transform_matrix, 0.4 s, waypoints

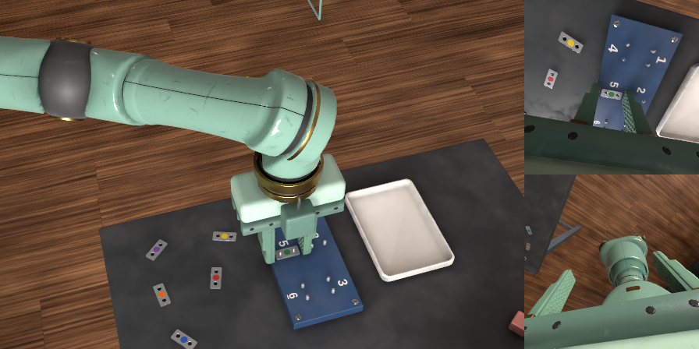R 410 35 276, 0 0 -100, 0 -100 0, 110. L 523 461 24, 0 0 -100, 71 71 1, 33. Camera 725 44 695, -32 57 -76, 88 48 -1
right matrix: 1.000 0.001 -0.001 0.410 0.001 -1.000 0.000 0.035 -0.001 0.000 -1.000 0.276; gripper: 0.110
left matrix: -0.708 0.706 0.005 0.523 0.706 0.708 0.004 0.461 -0.001 0.006 -1.000 0.024; gripper: 0.033

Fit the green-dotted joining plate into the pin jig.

left matrix: -0.708 0.706 0.005 0.523 0.706 0.708 0.004 0.462 -0.001 0.007 -1.000 0.028
